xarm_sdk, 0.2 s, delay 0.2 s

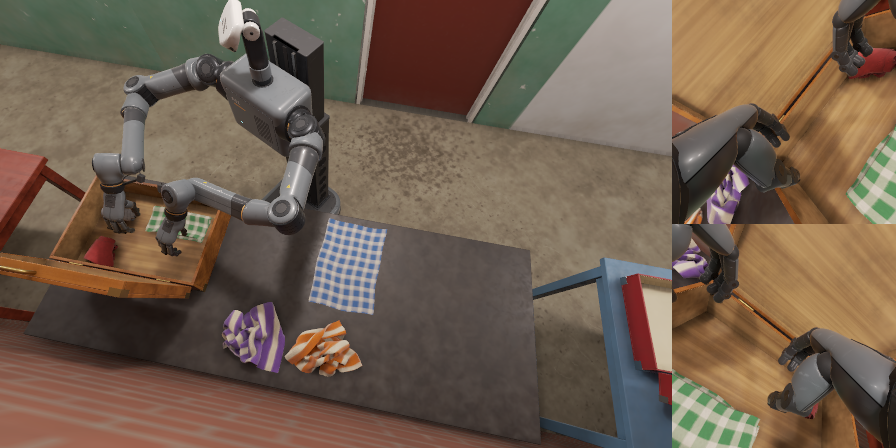R 645 -135 953, 1 0 -100, 89 46 1, 45, tips 17 16 124, 26 78 125, 6 78 125, -15 76 121. L 594 40 950, 0 1 -100, -99 -13 0, 45, tips 17 -17 124, 26 -77 125, 6 -78 124, -15 -76 121. Base. Camera 562 687 1999, -32 -22 -92, -62 78 3
right.set_servo_cartesian([645.4, -135.4, 953.3, 179.4, 0.1, 117.6])
right.set_gripper_position(396)
right.move_thumb(17.0, 16.4, 123.6)
right.move_index(26.3, 77.5, 124.5)
right.move_middle(5.6, 77.8, 124.6)
right.move_ring(-15.2, 76.0, 121.3)
left.set_servo_cartesian([593.7, 40.3, 949.9, 179.9, 0.4, -82.4])
left.set_gripper_position(394)
left.move_thumb(16.7, -16.6, 123.8)
left.move_index(26.3, -77.4, 124.7)
left.move_middle(5.6, -77.7, 124.4)
left.move_ring(-15.2, -76.5, 121.0)
base.move(0.0, 0.0, 0.0)

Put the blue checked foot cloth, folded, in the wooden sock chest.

right.set_servo_cartesian([604.0, -112.1, 953.1, 179.7, -0.2, 104.9])
right.set_gripper_position(425)
right.move_thumb(17.0, 14.4, 123.5)
right.move_index(26.1, 79.0, 124.5)
right.move_middle(5.6, 79.3, 124.5)
right.move_ring(-15.6, 79.4, 121.3)
left.set_servo_cartesian([594.9, 66.7, 951.1, 179.8, 0.0, -95.5])
left.set_gripper_position(427)
left.move_thumb(16.7, -14.3, 123.8)
left.move_index(26.2, -79.1, 124.6)
left.move_middle(5.6, -79.4, 124.4)
left.move_ring(-15.6, -79.3, 121.0)
